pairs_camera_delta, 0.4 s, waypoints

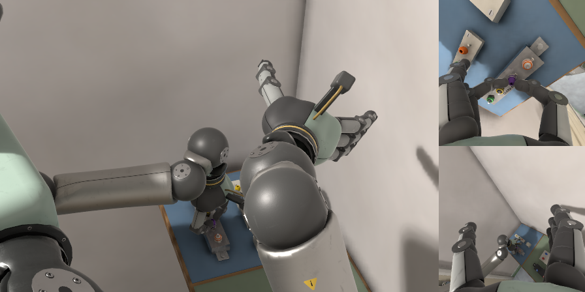R 122 -59 892, 27 -40 88, 83 55 0, 126, tips 0 -75 145, 23 74 147, 0 74 147, -23 74 147. L -14 162 1436, 3 68 73, -59 60 -54, 8, tips 0 13 128, 23 -77 145, 0 -13 131, -23 -87 141. Base. Camera 1902, 1 -74 -67

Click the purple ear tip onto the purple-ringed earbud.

R: position x=-1 y=+0 z=-1 rotation rx=-0.1 ry=+0.1 rz=+0.0 | L: position x=+1 y=-11 z=-10 rotation rx=+0.0 ry=+0.1 rz=-0.1 grip=+11 thumb thumb_x=+0 thumb_y=+5 thumb_z=+0 index index_x=+0 index_y=-12 index_z=-6 middle middle_x=+0 middle_y=-5 middle_z=+0 ring ring_x=+0 ring_y=-8 ring_z=-6 | base forward=+0 left=+0 turn_left=+0.0
